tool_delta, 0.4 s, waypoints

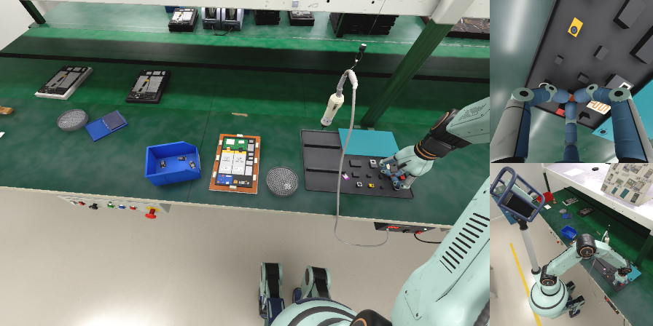R 512 619 330, 0 100 0, 9 0 100, 9, tips 0 -12 131, 11 6 132, -11 6 132. Base. Head 5 58. Camera 636, 0 85 53, 100 0 0

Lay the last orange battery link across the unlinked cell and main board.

R500500479500500500491t500501500i497499498m504500498 B500500500
